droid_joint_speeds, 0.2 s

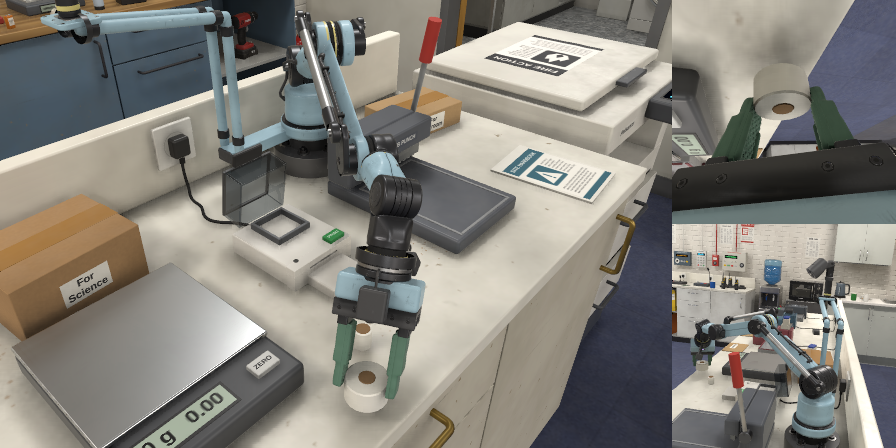R joints 35 65 107 -16 64 34, 507 -423 59, 21 -45 -87, 91 42 0, 51. Camera 786 -781 582, -56 61 -56, 74 67 0

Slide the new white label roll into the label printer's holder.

[-0.07, -0.36, -0.06, -0.31, 0.24, 0.79, 0.56]
